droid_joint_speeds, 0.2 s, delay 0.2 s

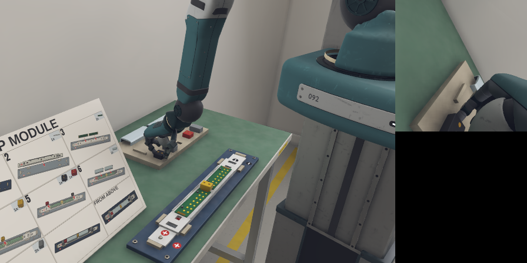R joints 100 82 90 -34 -30, -42 -547 33, -32 -9 -94, 23 -97 2, 15, tips 15 26 124, 15 67 125, 6 44 73. Torso joints 936. Base. Camera 681 183 606, -70 -57 -43, -66 75 9

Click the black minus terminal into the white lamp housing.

[0.00, -0.01, 0.00, 0.00, 0.00, 1.00, 0.000, 0.000, 0.000, 0.000, 0.000, 0.000, 0.000, 0.000, -0.006, 0.000, 0.000, 0.000, 0.00]
